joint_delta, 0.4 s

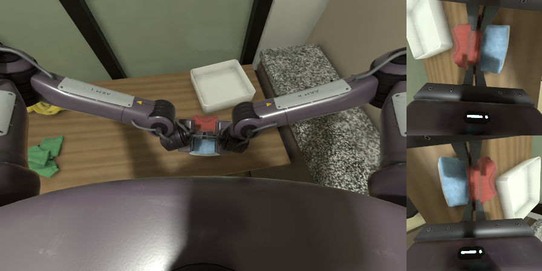R joints 85 31 -120 121 -47 -48 77, 407 -53 124, 49 16 -86, 87 -4 49, 6. L joints 85 30 -120 120 -44 -46 70, 411 40 123, 47 -19 -86, -87 4 -49, 4. Torso joints 811. Base. Head 0 64. Camera 118 0 721, 43 0 -90, 0 -100 0

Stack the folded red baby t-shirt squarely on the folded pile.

R477473437504586400470501 L473487436510614398440496 B500500500
